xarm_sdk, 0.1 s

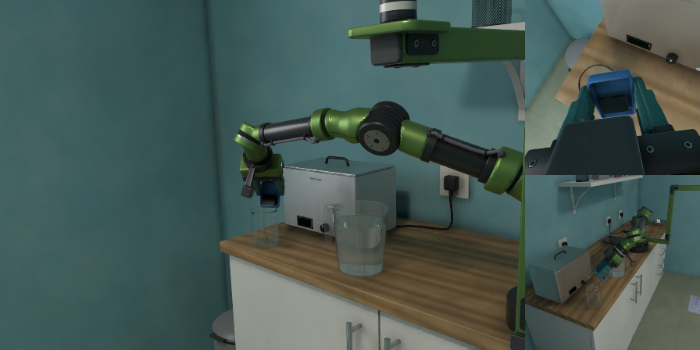R 657 47 160, 42 -59 -69, -81 -58 0, 49. Camera -253 850 427, 75 -64 -19, -66 -75 -5
arm.set_servo_cartesian([656.9, 47.5, 159.7, 179.8, -46.2, -54.2])
arm.set_gripper_position(444)

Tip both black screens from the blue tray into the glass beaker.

arm.set_servo_cartesian([677.3, 54.4, 160.3, 180.0, -53.9, -51.6])
arm.set_gripper_position(356)
